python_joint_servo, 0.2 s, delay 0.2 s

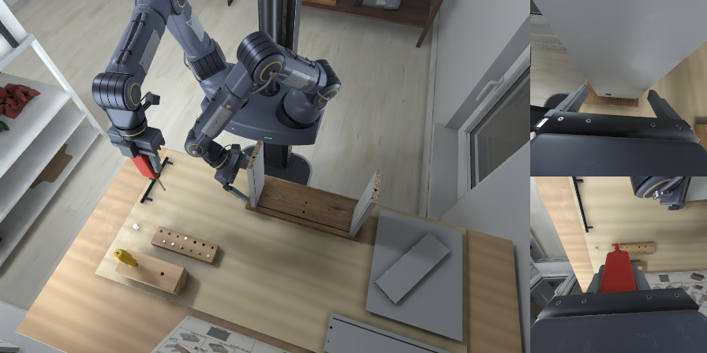R joints -37 33 -32 68 -5 79 9, 546 -142 332, 13 -1 -99, -2 100 -1, 42. L joints -42 59 -6 94 -42 80 156, 400 72 103, 0 70 -71, 100 0 0, 110. Torso joints 559. Base. Camera 856 279 988, -48 -17 -86, -30 95 -2
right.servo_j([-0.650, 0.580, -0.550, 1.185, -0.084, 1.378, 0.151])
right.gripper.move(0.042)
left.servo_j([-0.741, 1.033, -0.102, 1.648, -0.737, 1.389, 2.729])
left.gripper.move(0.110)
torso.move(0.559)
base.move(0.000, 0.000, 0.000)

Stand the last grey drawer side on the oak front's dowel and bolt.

right.servo_j([-0.578, 0.653, -0.535, 1.090, -0.048, 1.426, 0.118])
right.gripper.move(0.032)
left.servo_j([-0.747, 0.858, -0.023, 1.651, -0.678, 1.440, 2.622])
